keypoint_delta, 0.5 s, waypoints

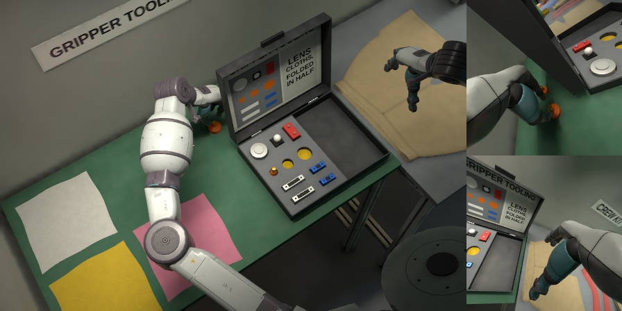R 416 1162 866, 0 100 0, -27 0 96, 119, tips 21 -14 152, 30 130 154, 6 130 155. L -125 1412 947, 0 100 0, -73 -1 -68, 14, tips 21 -34 154, 23 -82 155, 9 -54 93. Base. Camera 1490, -4 87 49, 100 4 0

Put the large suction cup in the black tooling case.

R500500500 L499535501497499498503499504t500500500i500500500m500500499
